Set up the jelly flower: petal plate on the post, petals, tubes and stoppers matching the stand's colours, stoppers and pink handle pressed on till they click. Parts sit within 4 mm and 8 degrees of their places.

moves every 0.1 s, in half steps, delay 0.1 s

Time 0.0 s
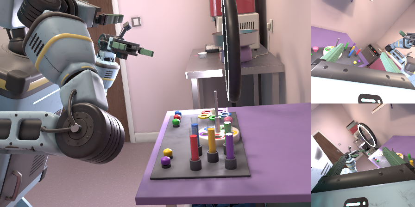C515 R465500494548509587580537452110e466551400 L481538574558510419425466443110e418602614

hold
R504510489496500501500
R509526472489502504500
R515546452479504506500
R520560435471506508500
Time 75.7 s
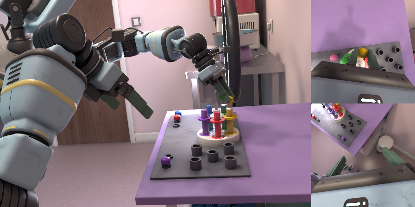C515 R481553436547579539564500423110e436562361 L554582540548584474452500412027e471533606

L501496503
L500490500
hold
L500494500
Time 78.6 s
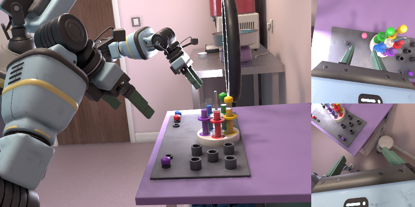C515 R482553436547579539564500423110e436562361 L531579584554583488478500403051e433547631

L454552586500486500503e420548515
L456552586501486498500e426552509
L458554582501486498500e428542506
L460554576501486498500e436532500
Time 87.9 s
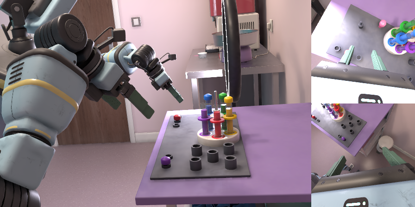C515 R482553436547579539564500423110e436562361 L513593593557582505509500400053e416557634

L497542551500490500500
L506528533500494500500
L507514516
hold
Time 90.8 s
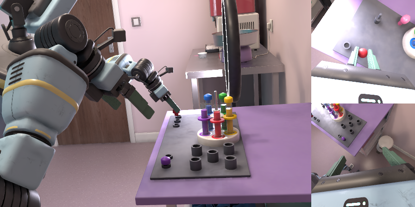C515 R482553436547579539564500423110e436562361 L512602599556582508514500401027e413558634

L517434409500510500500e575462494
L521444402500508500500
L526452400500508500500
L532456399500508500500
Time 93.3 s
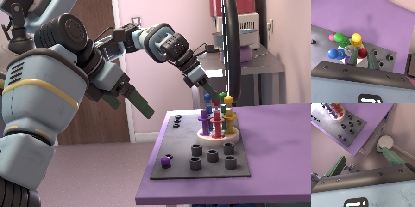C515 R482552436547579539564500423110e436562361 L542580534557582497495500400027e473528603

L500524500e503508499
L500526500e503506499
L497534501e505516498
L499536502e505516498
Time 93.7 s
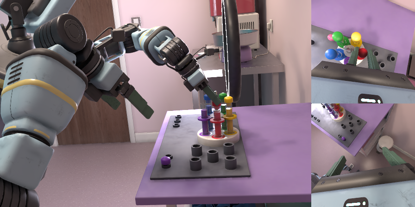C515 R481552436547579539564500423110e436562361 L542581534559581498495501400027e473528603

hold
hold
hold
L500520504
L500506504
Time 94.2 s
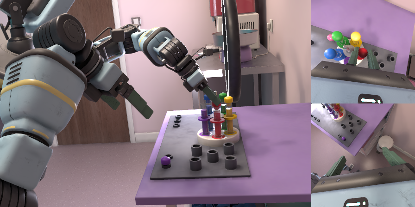C515 R482553436547579539564500423110e436562361 L542581534559580497495500400027e473529603

L501496503
L499490502
L500490500
hold
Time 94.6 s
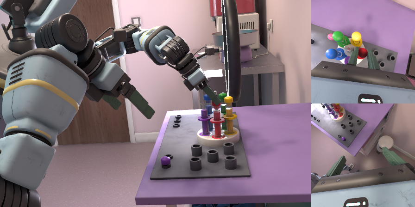C515 R482553436547579539564500423110e436562361 L542580534557582497495500400027e473528603

L500498500
hold
L500500500
L500506500
L500510500500500500511
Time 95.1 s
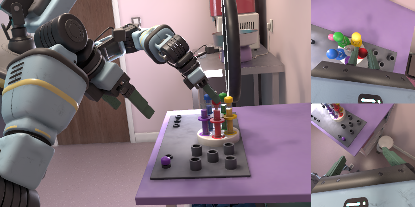C515 R482553436547579539564500423110e436562361 L542580534557582497495500400027e473528603

L500508500
hold
hold
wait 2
L496476500500504500500
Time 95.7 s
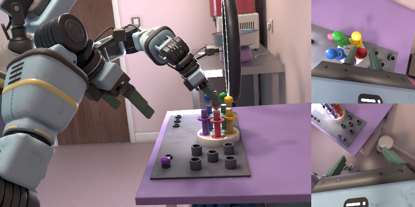C515 R482553436547579539564500423110e436562361 L542581534557582497495500400038e473529603

L484456496500510500506
L450464479500516500500e482478511
L418492458501520503510
L408518448501522503500
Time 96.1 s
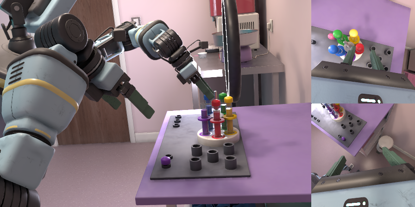C515 R482553436547579539564500423110e436562361 L532575530556582491484500401049e470525605

L411538443500524500504
L414552440500524500500
L417556440499524502500
L421560437501524503500e530510467
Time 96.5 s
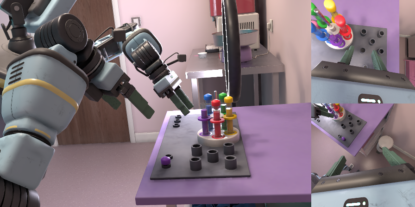C515 R482553436547579539564500423110e436562361 L513585517553583482467500406053e473528603

L428562437501524503500e536510456
L439562438499522502500e538514448
L453556441499518502500e539522446
L474544453500514500500
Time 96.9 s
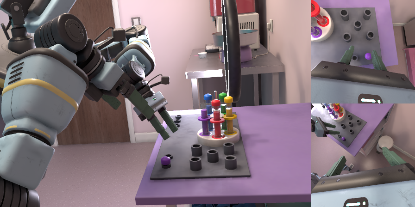C515 R482553436547579539564500423110e436562361 L499598504549583474452500412053e481531592

L494528467500510500500
L501514482
hold
L500500500
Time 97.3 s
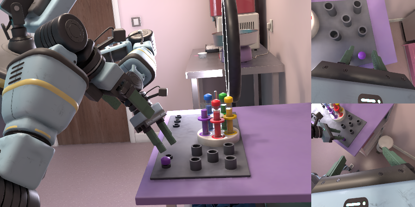C515 R482553436547579539564500423110e436562361 L498602499547583472448500414053e484534588

hold
hold
L495516502500502500495
L490532501500502500490
L490540501
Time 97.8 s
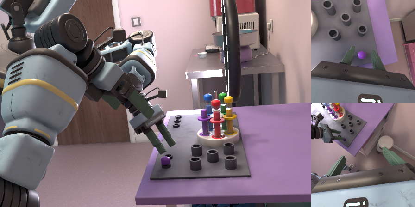C515 R482553436547579539564500423110e436562361 L497605499547583471448500415043e484537588

L495538502500500500497e506520490
L496530503
L497520501
L499512502
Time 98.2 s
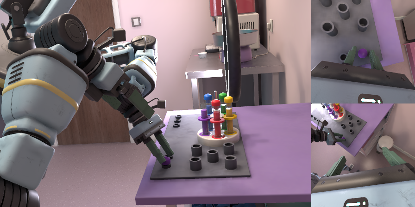C515 R482553436547579539564500423110e436562361 L496612500547583471448500415040e485540587

L500504500
hold
L500500500500500500479
hold
hold
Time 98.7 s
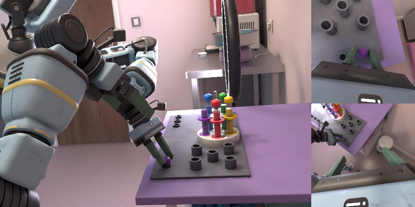C515 R482553436547579539564500423110e436562361 L496612500547583471448500415028e485541587

hold
hold
hold
L500476500500498500500
L503452504
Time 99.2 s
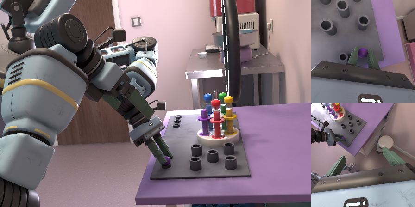C515 R482553436547579539564500423110e436562361 L496611500547583471448500415027e485540587

L516432520500494500500e480454528
L529422539500490500500e465448547
L538422556500490500500e452456560
L543428566500490500500
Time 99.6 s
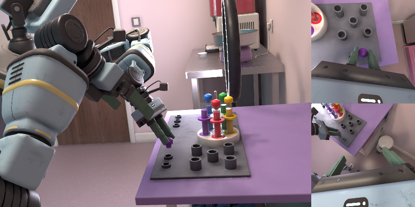C515 R482553436547579539564500423110e436562361 L502595507549583474453500412027e478530597

L548436570500490500500
L549444571500490500500
L552446575500490500500e448496551
L554452576502490501500e454500545
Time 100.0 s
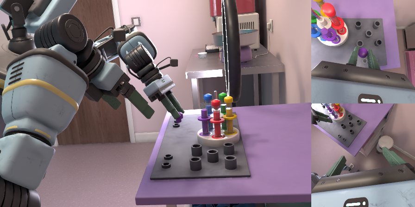C515 R482553436547579539564500423110e436562361 L512582523551583478460500408027e466529610

L549462571500490500500e460502535
L543472563500492500500e469508526
L533480548500494500500
L523492533500496500500
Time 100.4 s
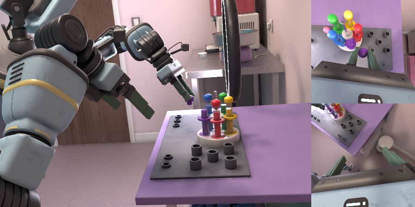C515 R482553436547579539564500423110e436562361 L522575537552583480465499406027e459530616

L512500516
L504500505501498498500
hold
hold
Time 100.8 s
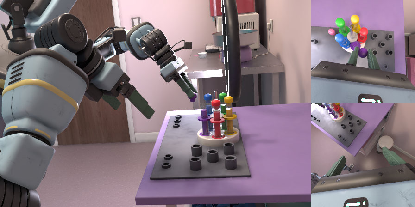C515 R482553436547579539564500423110e436562361 L523575539552583482467500406027e458531617

hold
L520500509
L539502520
L541508521
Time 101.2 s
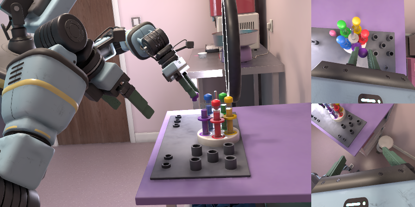C515 R482553436547579539564500423110e436562361 L527575541552583482467500406027e459531617

L536512518
L523516513
L509518505
L502522501
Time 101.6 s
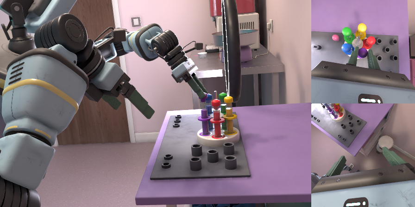C515 R482553436547579539564500423110e436562361 L533578543552583482467500406027e459533617

L500524500
L500522500
L500522500e500500500
L499526502
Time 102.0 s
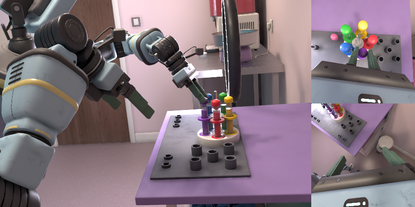C515 R482553436547579539564500423110e436562361 L533582543553583481467500406027e459534617

L499532502
L499534502
hold
hold
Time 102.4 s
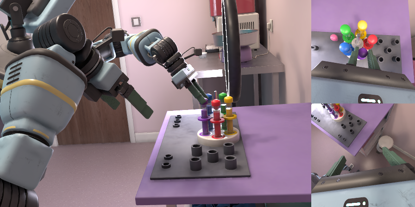C515 R482553436547579539564500423110e436562361 L533582543555581481466500406027e459534617

L500520504
L500506504
L501496503
L500492500
L500490500
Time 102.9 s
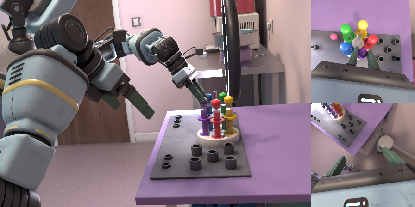C515 R482553436547579539564500423110e436562361 L533582543552583481467500406027e459534617

hold
hold
hold
L500506500502500501500
L500510500502500501511
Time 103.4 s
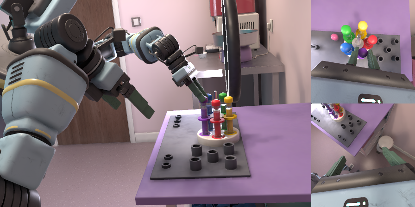C515 R482553436547579539564500423110e436562362 L533581543552583481467500406027e460533617

L499508502
L499504502500500500500
hold
hold
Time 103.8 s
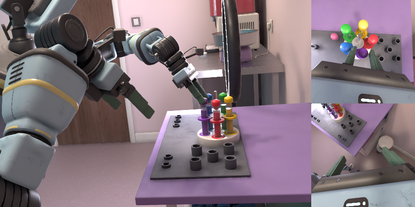C515 R482553436547579539564500423110e436562361 L533582543552583482467500406038e460534617

hold
L499478502500502500500
L496454507500502500506
L499436527498504499500
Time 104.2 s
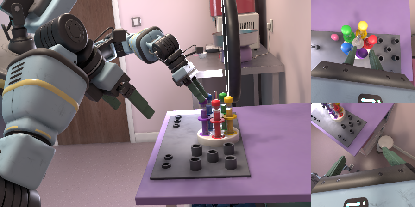C515 R482553436547579539564500423110e436562361 L532577544552583481466500406044e459533617

L502434549499508497504e464496523
L514456572499508497500e459506528
L528486585498508499505e466518524
L542518585498508499500
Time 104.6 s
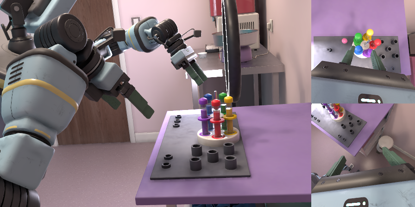C515 R482552436547579539564500423110e436562361 L535568558552582477460500408053e451534623

L546542577501508498503
L550560562501506498500
L553570548499506497500
L553580532499508497500
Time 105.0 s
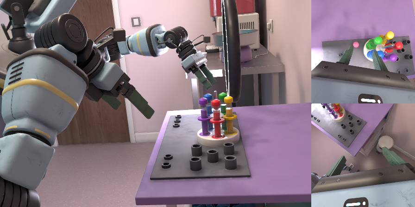C515 R482553436547579539564500423110e436562361 L546579572551582474455500410056e450539624

L549582514499508497500
L544578499499506497500e536508481
L536568488499506497500e535504478
L527548485
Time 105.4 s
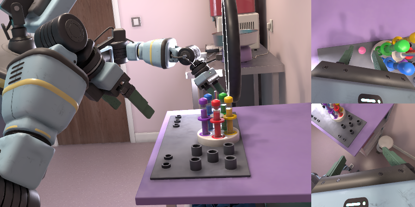C515 R482553436547579539564500423110e436562361 L556596573551581470450500413056e458541619

L516532488501502498500
L507514492
L501504498
L500500500
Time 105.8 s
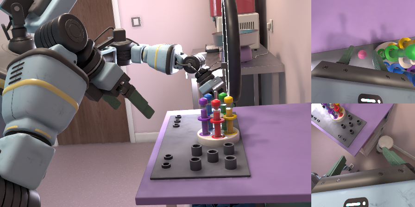C515 R482553436547579539564500423110e436562361 L558601571551581470449500414056e460542618

hold
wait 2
L497516498500500500495
L495532497500500500489
L497540498
